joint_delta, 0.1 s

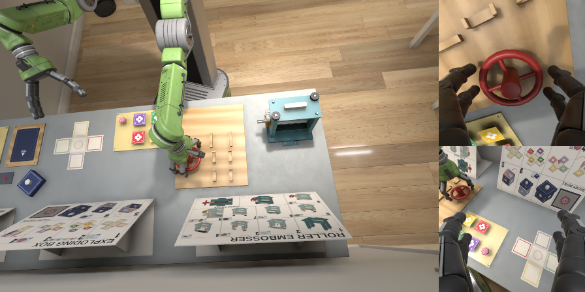R joints -2 -23 64 83 63 -99 81, 567 -45 265, 55 56 -62, 74 -67 5, 126, tips 18 -74 147, 18 74 147, -18 74 147, -18 -74 147. L joints 16 15 43 34 143 112 -56, 572 340 40, 0 0 -100, 100 -6 0, 102, tips 19 59 147, 18 -59 147, -18 -59 147, -18 59 147. Torso joints 755. Base. Camera 762 633 918, -29 -21 -94, -31 94 -12

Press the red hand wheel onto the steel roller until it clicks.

Rr500500500 L500499501501500500500487t499491500i500507500m500508500r500492500 B500500500
